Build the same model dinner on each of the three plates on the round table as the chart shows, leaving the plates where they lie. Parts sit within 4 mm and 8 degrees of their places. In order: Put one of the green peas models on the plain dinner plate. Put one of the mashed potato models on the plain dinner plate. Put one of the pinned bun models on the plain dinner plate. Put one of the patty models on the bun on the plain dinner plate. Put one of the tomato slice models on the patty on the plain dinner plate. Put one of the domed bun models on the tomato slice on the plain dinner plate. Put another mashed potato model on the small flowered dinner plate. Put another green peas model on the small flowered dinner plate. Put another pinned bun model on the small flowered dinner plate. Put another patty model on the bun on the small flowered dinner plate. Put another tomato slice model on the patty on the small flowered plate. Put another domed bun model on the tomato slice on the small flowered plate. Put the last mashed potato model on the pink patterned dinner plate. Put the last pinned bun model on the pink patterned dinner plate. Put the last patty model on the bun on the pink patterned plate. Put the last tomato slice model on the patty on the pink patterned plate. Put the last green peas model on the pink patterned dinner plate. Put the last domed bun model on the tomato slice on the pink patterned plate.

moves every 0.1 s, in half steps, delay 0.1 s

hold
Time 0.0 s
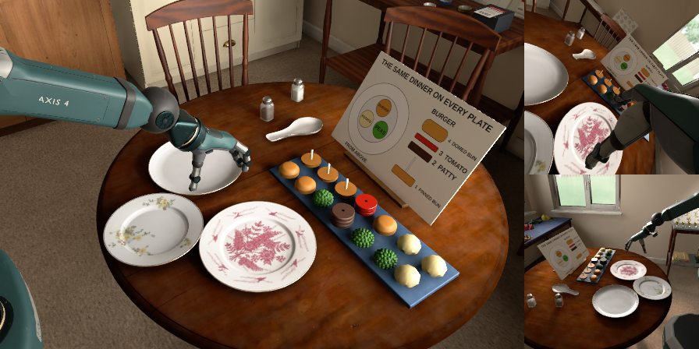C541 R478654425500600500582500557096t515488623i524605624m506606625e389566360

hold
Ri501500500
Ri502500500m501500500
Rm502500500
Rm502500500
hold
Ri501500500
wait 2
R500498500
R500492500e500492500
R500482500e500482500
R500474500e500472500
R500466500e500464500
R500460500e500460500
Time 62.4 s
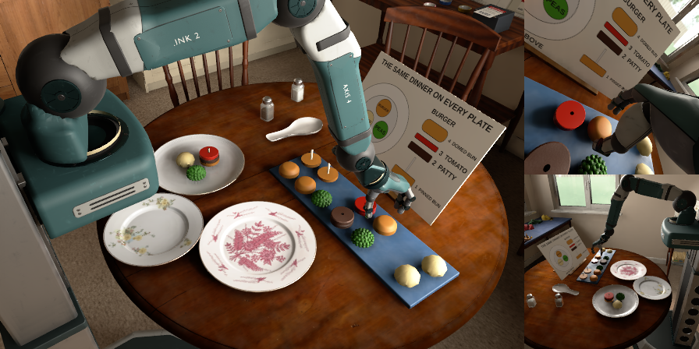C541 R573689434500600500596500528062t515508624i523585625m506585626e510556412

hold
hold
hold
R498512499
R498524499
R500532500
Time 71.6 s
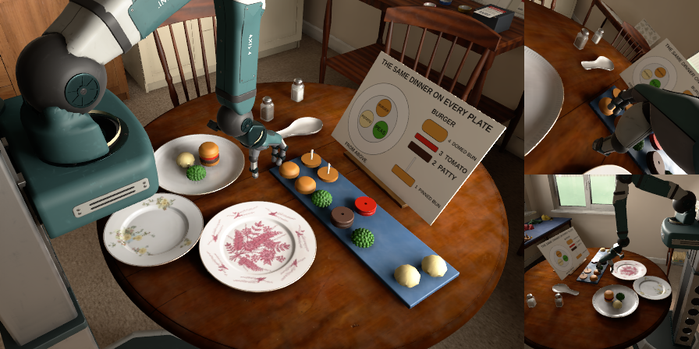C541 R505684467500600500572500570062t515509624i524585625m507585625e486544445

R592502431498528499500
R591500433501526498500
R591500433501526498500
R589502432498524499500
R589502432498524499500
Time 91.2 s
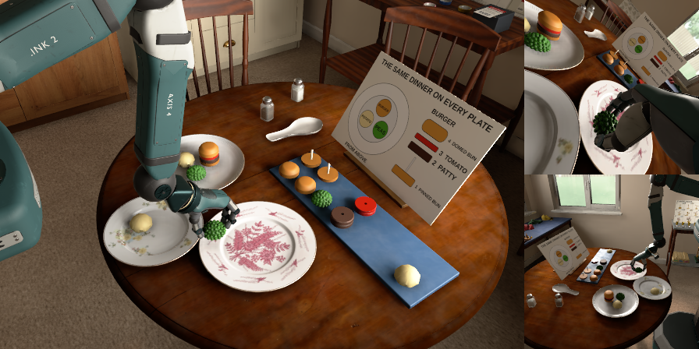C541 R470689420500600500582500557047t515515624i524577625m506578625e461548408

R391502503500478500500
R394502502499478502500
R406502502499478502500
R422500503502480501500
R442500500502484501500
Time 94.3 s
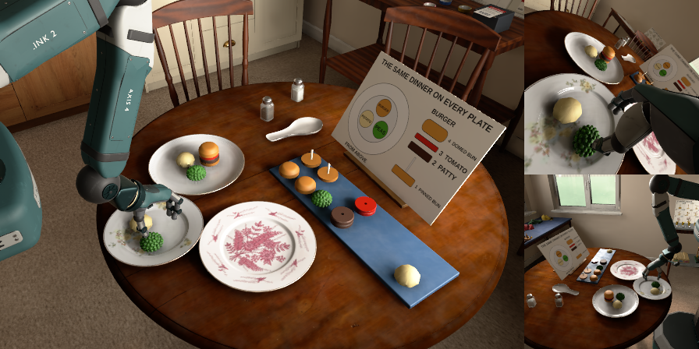C541 R443689426500600500566500575062t515508624i524586625m506585625e447553425

R586488562502510501500
R588488563503510502500
R588488563503510502500
R588490564503510502500
R588490563503510502500
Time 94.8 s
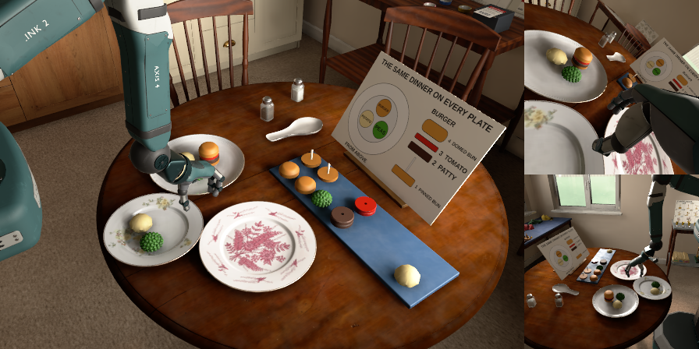C541 R466686443498600502572500569063t515508624i524586625m506586625e449545420

R588492563505510503500
R586492562505510503500
R586492562505510503500
R589492562503510502500
R588492563503508502500
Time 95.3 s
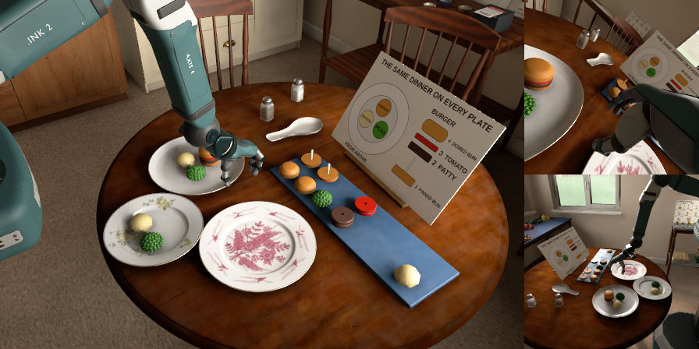C541 R489684461495600506579500562063t515508624i524586625m506586625e452548418

R586492562504508500500
R586490562504508500500
R586492562504506500500
R584492561503506499500
R573494553503504499500
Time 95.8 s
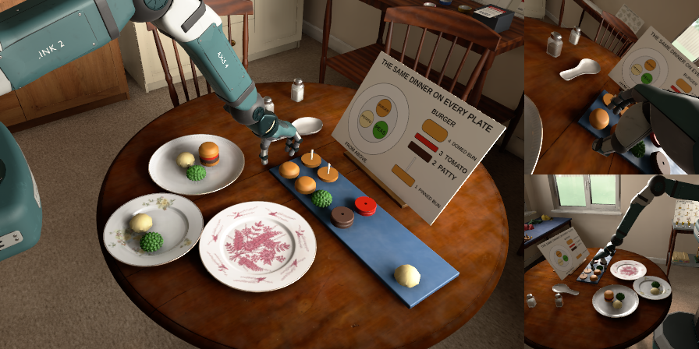C541 R513682479493599509583500556063t515508624i524586625m506586625e455559419

R561494543
R544496531
R529496522
R514498511
R505500503
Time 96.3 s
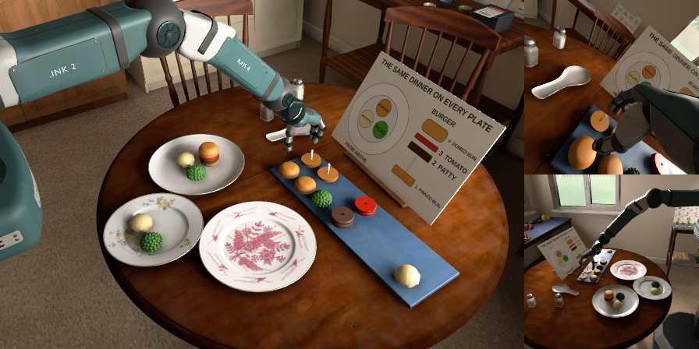C541 R527680489494599510584500554063t515508624i524586625m506586625e457573420

R502500501500502500500
hold
R500500500500500500500
B501500500
B508500500
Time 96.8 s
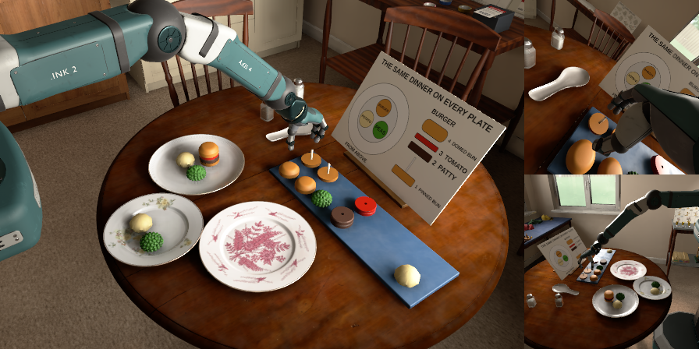C541 R528680490493599510584500554063t515508624i524586625m506586625e457574420

B519500500
B524500500
R503504502 B517500500
hold
hold
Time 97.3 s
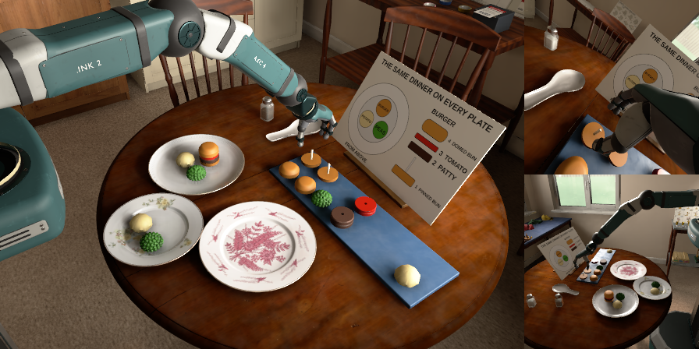C541 R535681495493599510584501554063t515508624i524586625m506586625e464574424

hold
hold
hold
hold
hold
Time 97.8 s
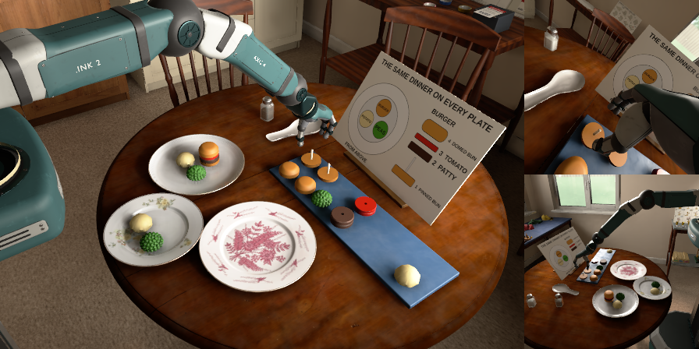C541 R535680494493599510584500554063t515508624i524586625m506586625e464574424

hold
hold
R500502500
R501512498
R501526498
